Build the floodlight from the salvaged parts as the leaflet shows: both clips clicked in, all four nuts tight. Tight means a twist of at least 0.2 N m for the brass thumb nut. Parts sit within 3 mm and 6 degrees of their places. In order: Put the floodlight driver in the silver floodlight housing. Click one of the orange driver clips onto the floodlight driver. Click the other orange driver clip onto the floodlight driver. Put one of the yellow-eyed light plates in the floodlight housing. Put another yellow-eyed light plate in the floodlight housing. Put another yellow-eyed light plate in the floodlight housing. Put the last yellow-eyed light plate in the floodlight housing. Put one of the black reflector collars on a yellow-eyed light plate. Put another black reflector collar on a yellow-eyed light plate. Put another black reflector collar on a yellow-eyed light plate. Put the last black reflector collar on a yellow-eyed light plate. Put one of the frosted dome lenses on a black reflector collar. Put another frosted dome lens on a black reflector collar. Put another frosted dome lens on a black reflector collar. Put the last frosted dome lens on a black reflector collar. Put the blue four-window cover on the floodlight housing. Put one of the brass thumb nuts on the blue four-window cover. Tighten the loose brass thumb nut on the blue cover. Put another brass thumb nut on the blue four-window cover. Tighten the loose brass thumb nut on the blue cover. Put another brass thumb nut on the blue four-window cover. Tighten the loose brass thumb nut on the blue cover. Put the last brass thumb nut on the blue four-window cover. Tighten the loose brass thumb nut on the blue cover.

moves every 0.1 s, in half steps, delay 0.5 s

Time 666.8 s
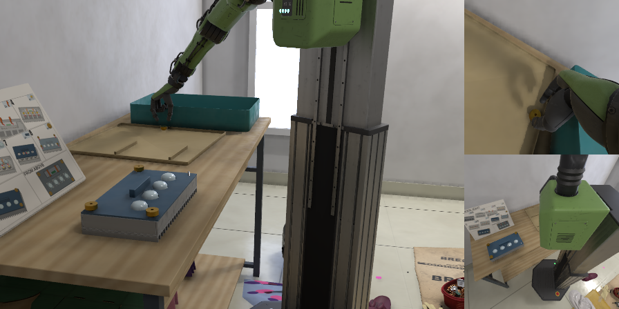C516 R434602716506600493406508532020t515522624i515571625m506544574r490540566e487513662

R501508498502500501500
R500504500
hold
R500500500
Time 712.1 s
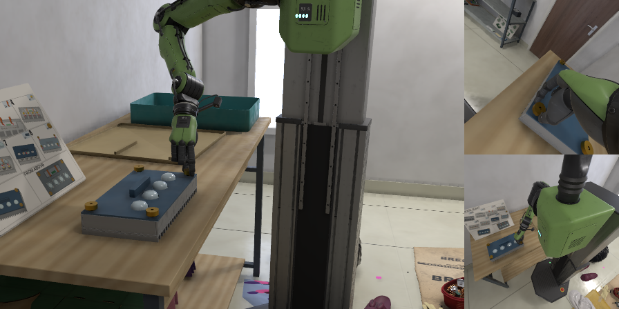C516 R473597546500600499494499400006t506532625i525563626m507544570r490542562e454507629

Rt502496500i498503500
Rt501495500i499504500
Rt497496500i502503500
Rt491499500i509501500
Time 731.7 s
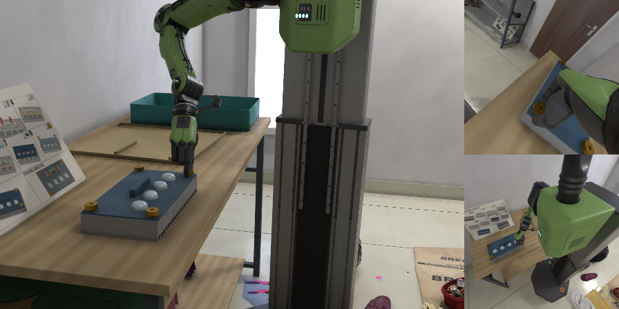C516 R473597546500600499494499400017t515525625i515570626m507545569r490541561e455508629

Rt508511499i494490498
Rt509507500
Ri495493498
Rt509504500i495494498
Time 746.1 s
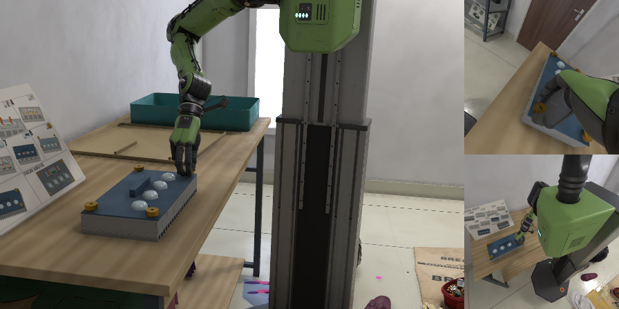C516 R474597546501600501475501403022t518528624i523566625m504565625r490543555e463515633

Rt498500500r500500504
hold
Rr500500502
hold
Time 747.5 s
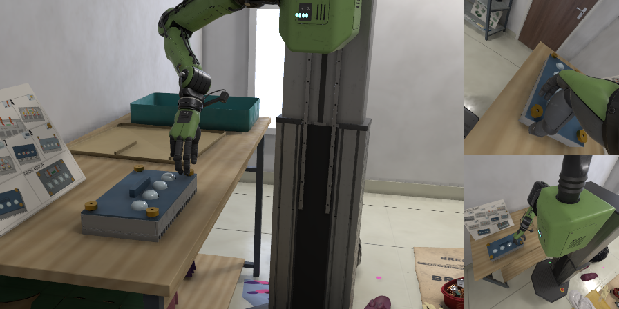C516 R474592546501600506475506403079t515501625i524595626m506594625r490540566e455509629

Rt500499500
hold
hold
hold
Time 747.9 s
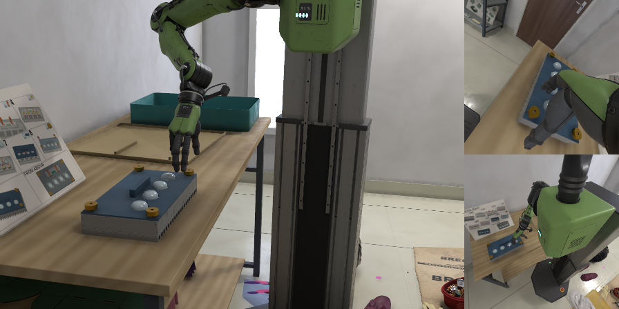C516 R474589546501600508472508404096t515489623i524606624m506606625r490540566e452507627

R500494500e505498503
R500480500e505484503
R500464500e503466502
R502450501e495452497
R500444500e487444490
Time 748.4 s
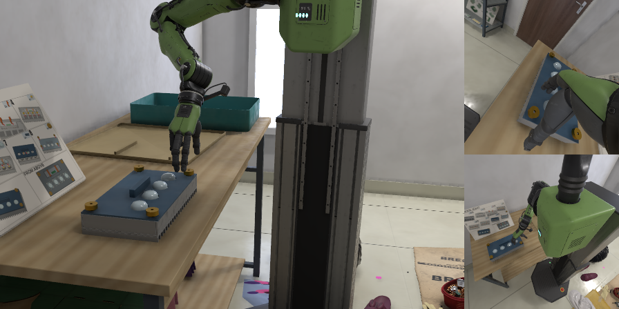C516 R474589546501600508472508404096t515488623i524606624m506606625r490540566e452507627

R499444502e487446490
R499450502e496452495
R501456503e505460503
R501468503e517472514
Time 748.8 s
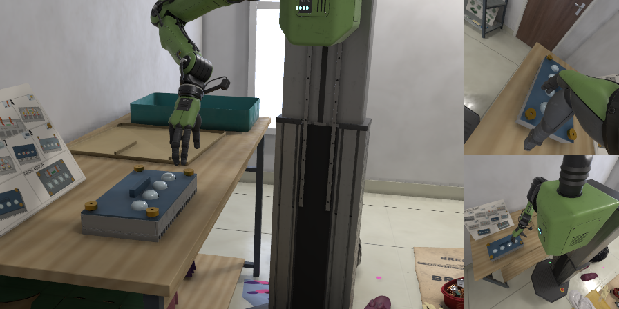C516 R474582546501600508472508404096t515488623i524606624m506606625r490540566e452500627

R499484502e515488510
Re505500503
hold
hold
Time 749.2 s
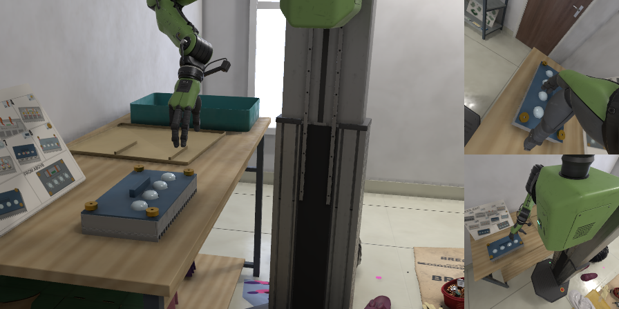C516 R474571546501600508472508404096t515488623i524606624m506606625r490540566e451489626

hold
hold
hold
hold
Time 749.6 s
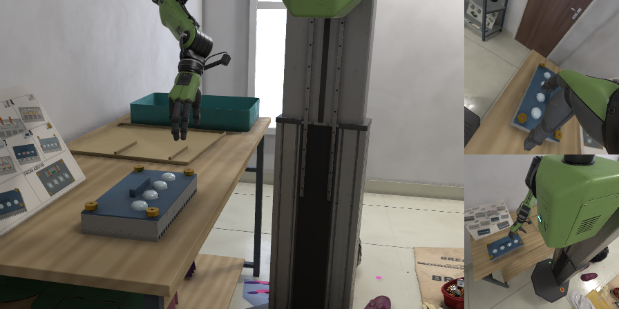C516 R474570546501600507472507404096t515488623i524606624m506606625r490540566e453487628

hold
hold
hold
hold
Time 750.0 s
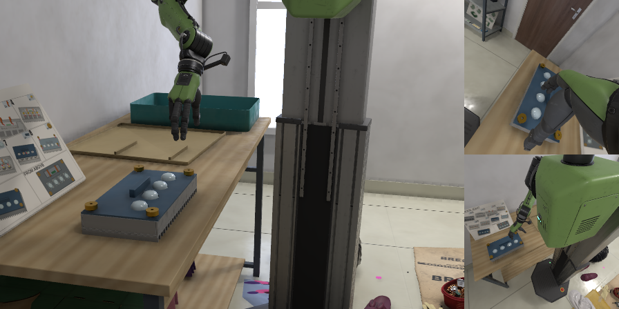C516 R474569546501600507472507404096t515488623i524606624m506606625r490540566e453487628

hold
hold
hold
hold
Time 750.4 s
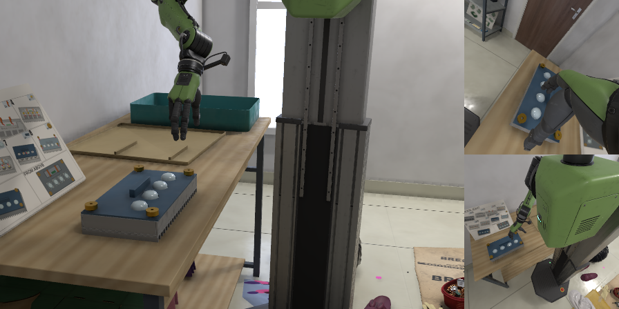C516 R474569546501600507472507404096t515488623i524606624m506606625r490540566e453487628

hold
hold
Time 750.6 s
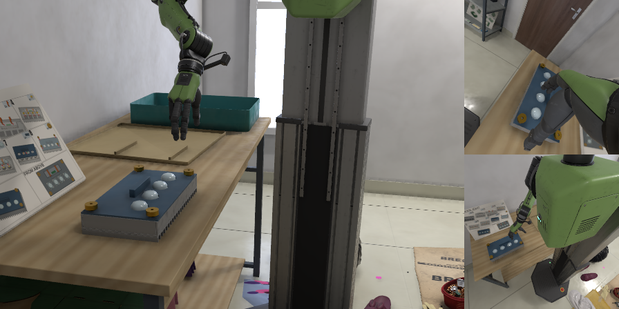C516 R474569546501600507472507404096t515488623i524606624m506606625r490540566e453487628

hold
hold
hold
hold
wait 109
done
